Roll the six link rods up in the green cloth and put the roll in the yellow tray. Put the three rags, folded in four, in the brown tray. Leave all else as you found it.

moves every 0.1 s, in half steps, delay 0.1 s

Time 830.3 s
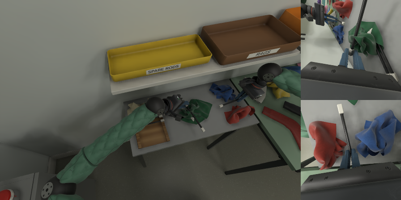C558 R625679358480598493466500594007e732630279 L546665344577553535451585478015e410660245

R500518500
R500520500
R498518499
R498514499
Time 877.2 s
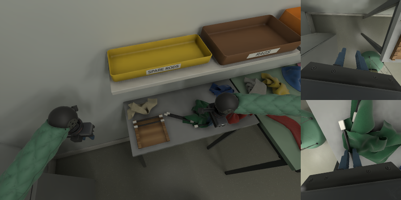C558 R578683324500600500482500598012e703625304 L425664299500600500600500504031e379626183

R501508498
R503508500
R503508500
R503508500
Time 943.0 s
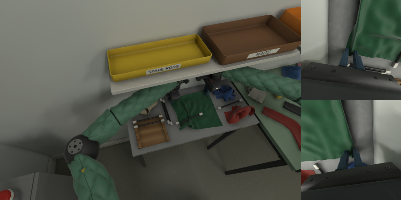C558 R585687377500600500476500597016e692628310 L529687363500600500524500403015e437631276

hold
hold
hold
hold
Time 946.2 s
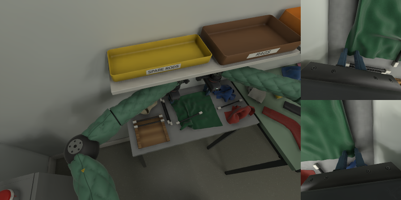C558 R585687377499600500476500597023e693628310 L529687363500600500524500403022e437631276

hold
hold
hold
hold
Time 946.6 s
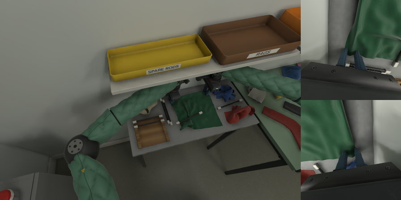C558 R585687377499600500476500597023e693628310 L529687363500600500524500403022e437631276

hold
hold
hold
hold
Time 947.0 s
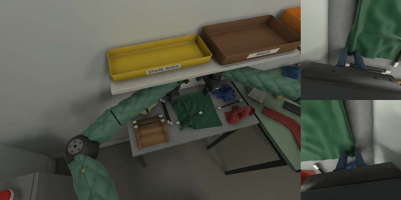C558 R585687377499600500476500597023e693628310 L529687363500600500524500403022e437631276

hold
hold
hold
hold
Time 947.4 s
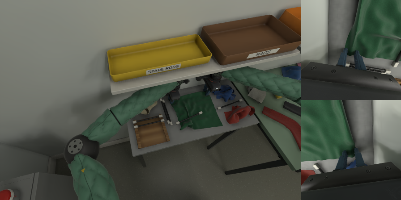C558 R585687377499600500476500597023e693628310 L529687363500600500524500403022e437631276

hold
hold
hold
hold
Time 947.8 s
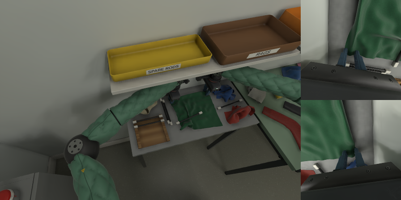C558 R585687377499600500476500597023e693628310 L529687363500600500524500403022e437631276

hold
hold
hold
hold
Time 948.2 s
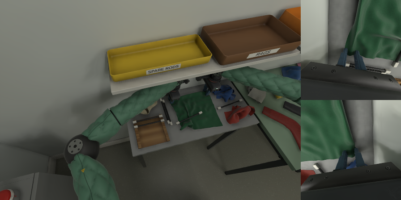C558 R585687377499600500476500597023e693628310 L529687363500600500524500403022e437631276

hold
hold
hold
hold
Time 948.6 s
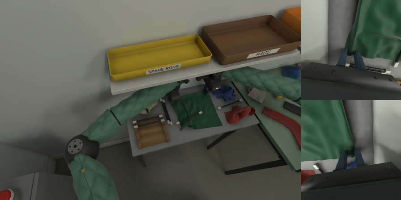C558 R585687377499600500476500597023e693628310 L529687363500600500524500403022e437631276

hold
hold
hold
R500502497500500500507 L498502499500500500508
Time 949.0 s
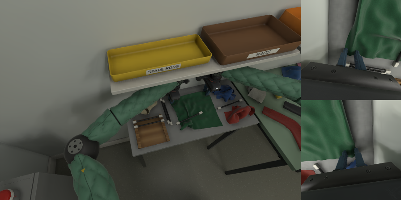C558 R585687377499600500476500597023e693628310 L529687363500600500524500403022e437631276

hold
hold
hold
R498502499500500497506 L498502496500500500506
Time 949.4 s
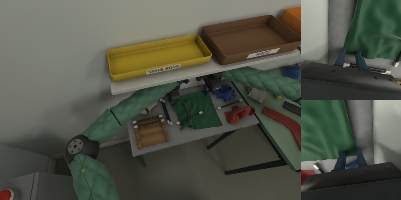C558 R585687377499600500476500597030e693628310 L529687363500600500524500403030e437631276

hold
R500502497500500500500
hold
L500500497
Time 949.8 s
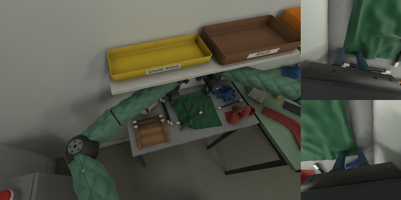C558 R585687377500600500476500597036e692628310 L529687363500600500524500403036e437631276

R500498497 L500496497
R500492497 L498492496
R500484494e489494506 L500484494
R499476492 L501476493
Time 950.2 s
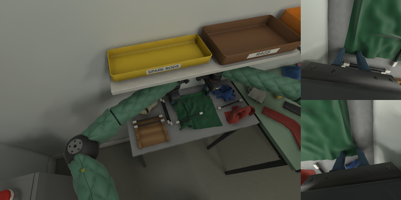C558 R585686377500600500476500597036e693628310 L529686363500600500524500403036e437631276

R499472492 L499472492
R501474490500500500497 L499476489
R499480486 L502480486
R497484479500500500497 L503482481
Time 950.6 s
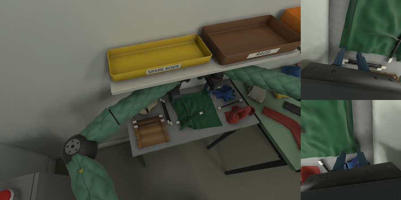C558 R585681375500600500476500597033e694625309 L529682361499600500523500403036e436629275

R495484469 L502482473e496494499
R492482461 L502484464
R489484451 L505484457
R486484446500500500496e500496500 L507486453
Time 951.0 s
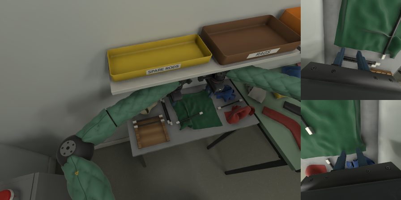C558 R584679369500600500476500597032e695624308 L530679356499600500524500403036e434626273

R486488443e500496500 L505488449
R483488443 L503490447
R483494443 L505492449
R485494447500500500496 L506492450
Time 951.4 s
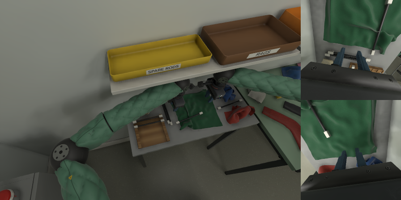C558 R581677358499600500476500597028e697623307 L531677345499600500524501403036e430625270

R484496449499500502500 L506494447
R481496449497500503500 L507496446500500497500
R478498446498500506500 L509498441501500493500
R476498445498500509497e500508500 L510498440502500491503e479510482
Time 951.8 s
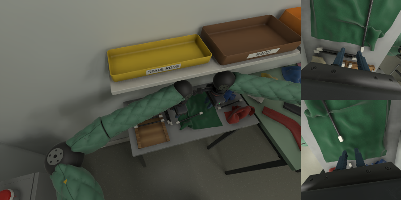C558 R578676347498600500476500597024e698623307 L533676335501600501524500403036e426626268

R473496445498500511500 L510496440501500490500
R475494447497500513500 L511494441501500490500
R477498453497500513500 L509498444501500490500
R479498458497500513496 L509496450502500489500
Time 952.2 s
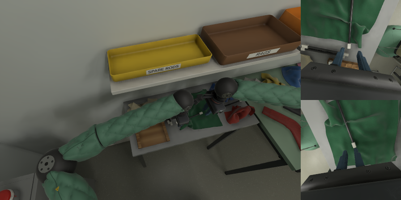C558 R573676335489599498476499597021e701625305 L535676321508600502524500403039e420628262

R480496465496500510500 L507496458502500491500
R485496471498500506500 L505498467501500493500
R492498482499500504500 L504498480
hold
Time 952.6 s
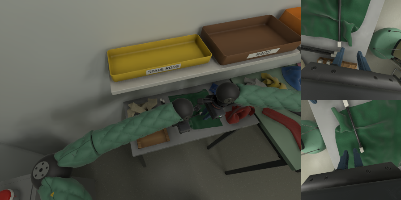C558 R570676330484599496476500597017e701627305 L536676315513599503524500403039e417630259

hold
hold
R495500506500496500500 L503502503500496500497
R491504513502492501500 L506508505500492500494
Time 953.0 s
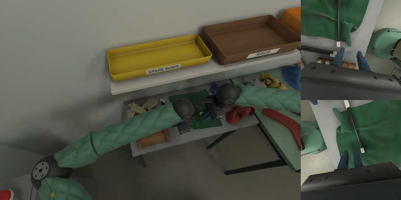C558 R570676330483598496476500597017e702627305 L537676315513599503524500403039e416630258

R487510521503490500500 L512516508497488500500
R486510522503488500500 L513518509497486500497
R485510524503488500500e474504515 L513516506500488500500
R486510522503490500500 L510516504500492500500e512512510
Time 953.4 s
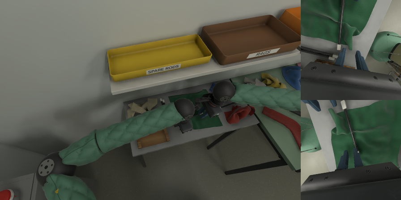C558 R567679335483598496468498595017e698628307 L539680317513599503533498406030e419633261

R488510516502492501500 L507518501e509510508
R491510511502494501500 L503518500
R495514503 L501522498
R494512500 L500518500
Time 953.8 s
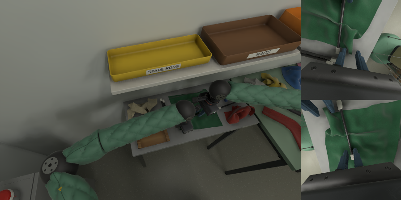C558 R565682338483598496463497593017e696629308 L541684317513599503534498406030e420634262

R494512498 L500514497
R495512496 L500508497501500498493
R497510497
R500506497 L498498499500500500500
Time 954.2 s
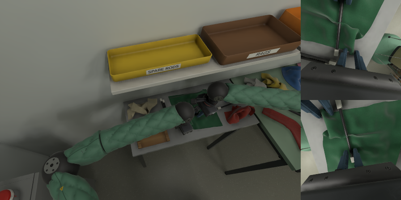C558 R564685338483598496464497593017e696631308 L541686317513599503534498406023e420636261

hold
hold
L500500497500500500490
L500500497500500500490
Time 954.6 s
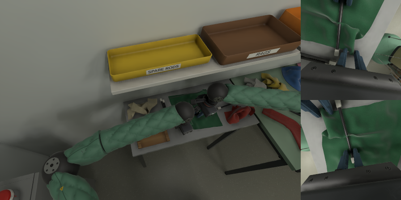C558 R564686338483598496464497593017e696631308 L541687317513599503534498406013e420635262

L500498497500500500503
R498498499
L500498497500500500496
hold
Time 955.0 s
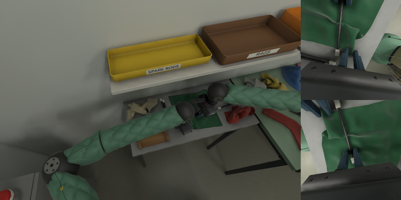C558 R564686338483598496464497593017e696631308 L541687317513599503534498406016e420635262

hold
hold
L500498500500500500495
L500498500500500500495
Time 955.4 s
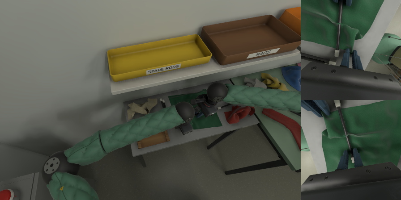C558 R564686338483598496464497593017e696631308 L541687317513599503534498406002e420635262

hold
hold
hold
hold
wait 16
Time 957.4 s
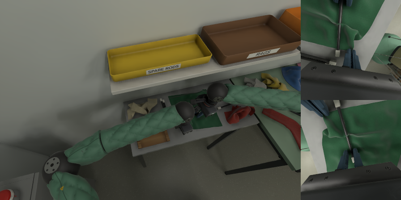C558 R564686338483598496464497593017e696631308 L541687318513599503534498406002e420635262

hold
hold
hold
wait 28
L498496493
